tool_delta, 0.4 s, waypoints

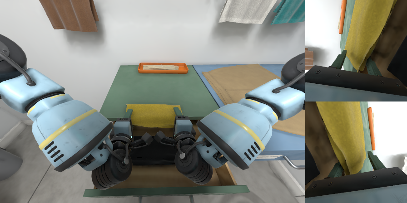R 100 366 268, -2 33 95, 0 -95 33, 69. L -94 360 257, 1 33 95, 1 95 -33, 57. Base. Head 0 45. Camera 1158, 0 71 71, 100 0 0

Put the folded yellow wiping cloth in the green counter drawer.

R500500490500500500493 L500500493500500500495 B500500500 E500499
